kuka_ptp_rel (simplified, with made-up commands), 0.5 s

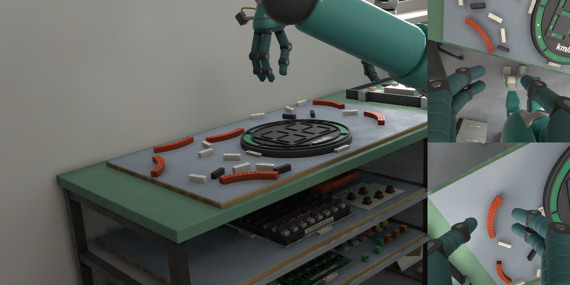R joints 130 93 -79 126 113 -90 6, 408 -243 155, 3 4 -100, 55 84 5, 46, tips 0 -38 146, 12 25 147, -12 25 147. L joints 153 83 -95 106 -58 99 -35, 450 236 251, 0 0 -100, 0 -100 0, 48, tips 0 39 146, 12 -26 147, -12 -26 147. Torso joints 354. Base. Camera -251 1291 463, 62 -74 -27, -78 -62 -9

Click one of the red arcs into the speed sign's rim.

R: PTP_REL {A1 -7.80, A2 2.03, A3 -6.88, A4 -2.94, A5 -9.45, A6 10.02, A7 2.89}
R: GRIP(25.7)
R: SET_thumb({thumb_x 0.0, thumb_y 9.6, thumb_z 0.1})
R: SET_index({index_x 0.0, index_y -0.3, index_z 0.0})
R: SET_middle({middle_x 0.0, middle_y -0.3, middle_z 0.0})
L: PTP_REL {A1 0.09, A2 0.04, A3 0.04, A4 -0.01, A5 0.03, A6 0.08, A7 0.01}
L: GRIP(21.9)
L: SET_thumb({thumb_x 0.0, thumb_y -15.1, thumb_z -2.1})
L: SET_index({index_x 0.0, index_y 6.8, index_z -2.0})
L: SET_middle({middle_x 0.0, middle_y 6.8, middle_z -2.0})
